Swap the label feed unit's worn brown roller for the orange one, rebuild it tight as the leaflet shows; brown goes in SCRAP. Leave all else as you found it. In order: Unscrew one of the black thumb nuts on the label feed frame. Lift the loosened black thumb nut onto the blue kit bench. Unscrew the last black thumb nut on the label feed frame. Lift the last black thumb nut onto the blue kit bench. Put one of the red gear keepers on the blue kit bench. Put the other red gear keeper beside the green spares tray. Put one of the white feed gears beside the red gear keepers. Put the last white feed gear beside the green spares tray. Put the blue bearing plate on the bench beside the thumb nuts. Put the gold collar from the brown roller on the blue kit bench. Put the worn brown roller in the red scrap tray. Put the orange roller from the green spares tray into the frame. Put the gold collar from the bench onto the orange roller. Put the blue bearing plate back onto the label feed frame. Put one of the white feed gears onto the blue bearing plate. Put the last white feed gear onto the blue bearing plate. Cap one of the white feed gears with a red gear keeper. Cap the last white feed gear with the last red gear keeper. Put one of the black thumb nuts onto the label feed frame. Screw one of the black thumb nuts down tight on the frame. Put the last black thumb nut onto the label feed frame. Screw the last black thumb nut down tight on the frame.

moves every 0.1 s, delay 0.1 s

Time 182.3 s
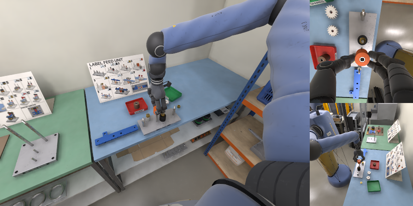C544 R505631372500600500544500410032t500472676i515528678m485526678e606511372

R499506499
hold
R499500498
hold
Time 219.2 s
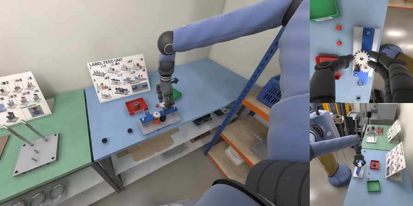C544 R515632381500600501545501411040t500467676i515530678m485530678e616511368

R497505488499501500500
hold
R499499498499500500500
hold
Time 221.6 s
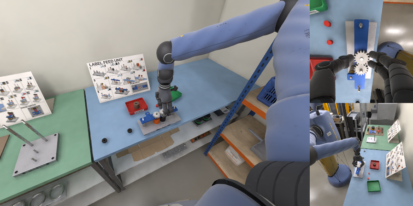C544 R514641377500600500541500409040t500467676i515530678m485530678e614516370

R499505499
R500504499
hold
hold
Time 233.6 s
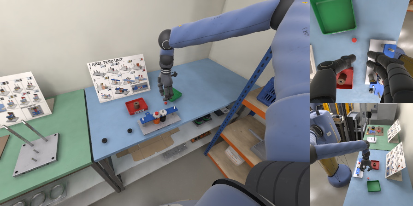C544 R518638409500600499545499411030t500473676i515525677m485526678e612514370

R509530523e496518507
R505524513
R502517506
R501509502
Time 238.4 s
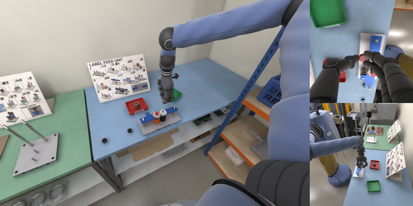C544 R517631390500600501545501410009t500484676i515515678m485516678e616511367

R494507472
R496508481t500504499i500497499m500497499
R498505490t500503499i500498499m500498499
Rt500502499
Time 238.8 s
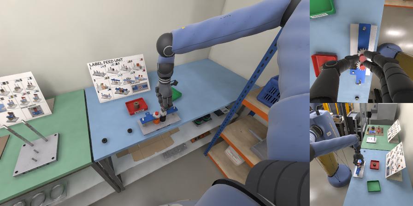C544 R514633378500600501545500410010t500484676i515515678m485516678e615512368

Ri500499499
Rt500501500m500499500
Rt500503499i500498500m500498500
Rt500505498i500496499m500497499
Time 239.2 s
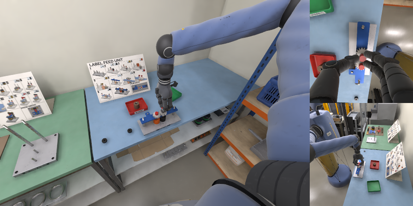C544 R514634377500600500545500410010t500483676i515516678m485516678e615512368

Rm500496499
Rt500504499i500497499m500497499
Rt500503499i500498499
Rt500502499m500498499
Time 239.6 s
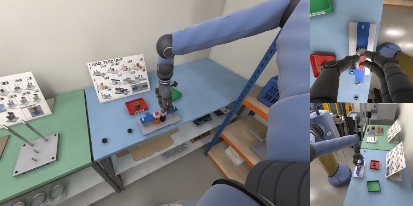C544 R514634377500600500545500410010t500484676i515515678m485516678e615512368

R499499499i500499499
R499503499t500501500i500499500m500499500
R500507499t500503499i500498499m500498499
R500508499t500505498i500496499m500496499
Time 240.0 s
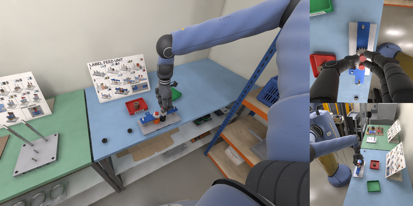C544 R514635378500600500545500410010t500483676i515516678m485516678e615513369

R500506499
R499503499
hold
hold
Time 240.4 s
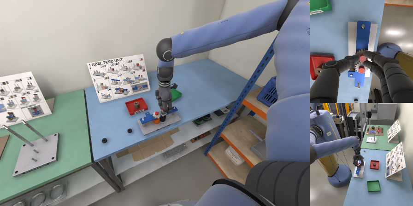C544 R514638378500600500545500410010t500484676i515515678m485516678e614515369

Rt500504499
Rt500506498i500495498m500494498
Rt500513495i500490496m500489496
Rt500521490i500483493m500483493
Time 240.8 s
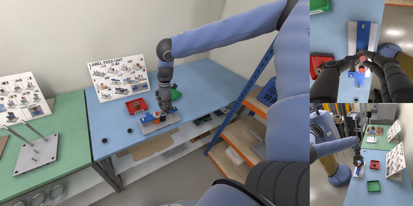C544 R514638378500600500545500411009t500484676i515515678m485516678e614515370

Rt500522489i500483493m500482492
Ri500483493m500481492
hold
R499500499i500483493
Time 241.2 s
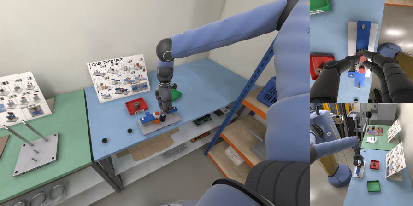C544 R514638378500600500545500410007t500486675i515514677m485515678e614515369

R499502499
R499503499
R500504499
R500505498
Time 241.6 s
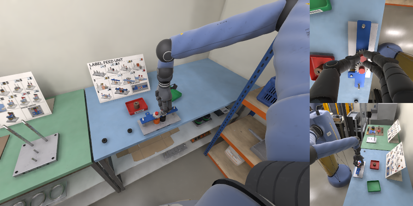C544 R514639378500600500545500410006t500486675i515514677m485515678e614515370

hold
hold
R499501499
R499499499
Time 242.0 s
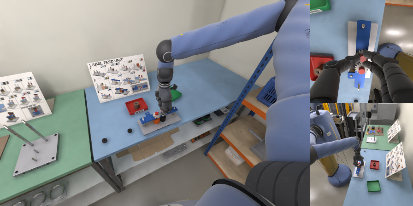C544 R514639378500600500545500410006t500486675i515514677m485515677e614516370

R499498498
R499497498
hold
hold
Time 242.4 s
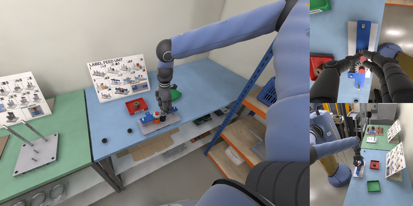C544 R514639378500600500545500410006t500486675i515514677m485515677e614516370

Rt500511496i500492497m500490497
R499499499t500501500i500499500m500499500e502499499
Rt500499500i500501500m500501500
R499496499t500498500i500503500m500503500
R499486499t500497499i500504499m500504499
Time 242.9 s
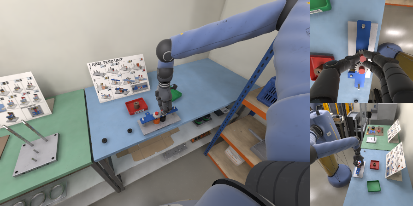C544 R514639378500600500545500410009t500484676i515515678m485516678e614515370

R496476497t500492500i500509500m500508500
R481477490500494500500t500486500i500514500m500513500
R464487482500487500500i500512501e467487510
R450495478500482500500m500507500
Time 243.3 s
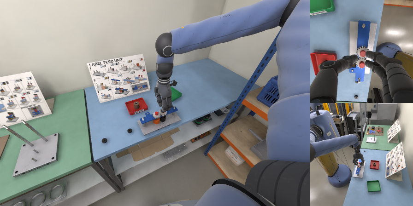C544 R511632376500600500547500412025t500476676i515523677m485524678e612511369

R445498476500480500500
R444499474500479500500e444494516
R445499473500479500500e442493513
R445501474500479500500e442496511
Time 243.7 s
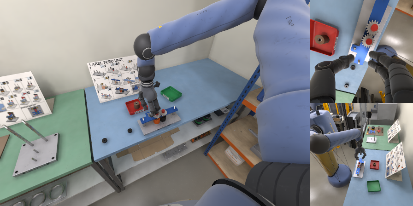C544 R490631367500600500570500428039t500469676i515530678m485531678e590506376

R445504474500479501500e442501509
R445510475500480501500e442505508
R447516475500480501500e442510507
R449521476500481501500e442515505
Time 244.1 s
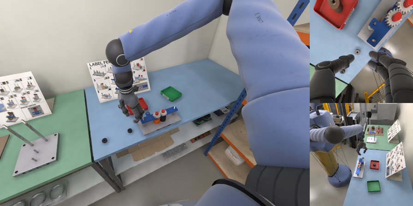C544 R467633356501600500588500452040t500469676i515530678m485531678e563505379

R449522476500481501500e443516503
R449523476500481501500e443517500
R451523477500482501500e446517498
R457521479500484501500e452516496
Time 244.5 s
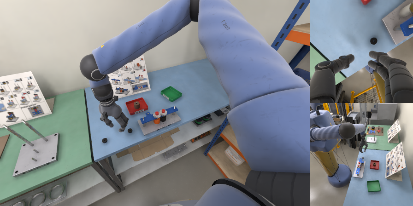C544 R446642347501600500598499479040t500469676i515530678m485531678e537510380

R463517483500487501500
R473512487500490501500
R482508491500493501500
R491503495
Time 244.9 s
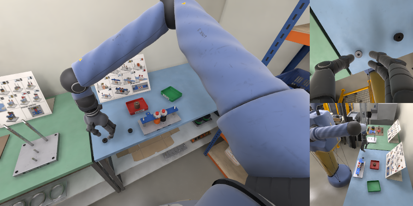C544 R431650339501600500600499499040t500469676i515530678m485531678e519515377

hold
R499499499
hold
hold
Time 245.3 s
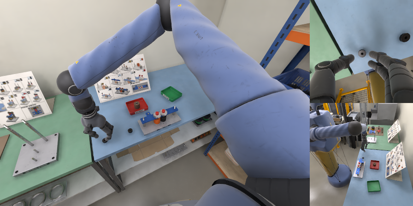C544 R429652338500600500600500502040t500469676i515530678m485531678e516516377

hold
hold
R500508498
R499517498
R499521498
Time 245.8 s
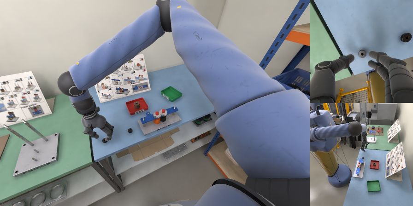C544 R429654338500600500600500502040t500469676i515530678m485531678e516517377

R499519499
R500514499
R500510499
R500504499
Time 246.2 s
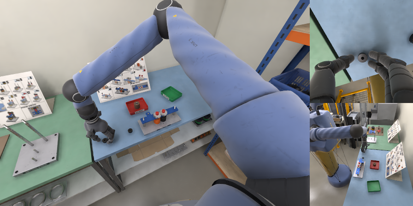C544 R429662338500600499600500502040t500469676i515530678m485531678e514524378

hold
hold
R499499499t500507500i500492500m500492500
R499498499t500511500i500489500m500489500
Rt500507500i500493500m500493500
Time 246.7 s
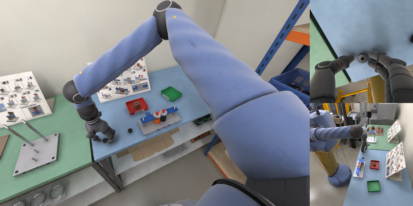C544 R428662338500600500600500502038t500470676i515529678m485530678e514524378

Ri500498500
Rt500505499i500496499m500496499
Rt500507498i500495498m500494498
Ri500494498
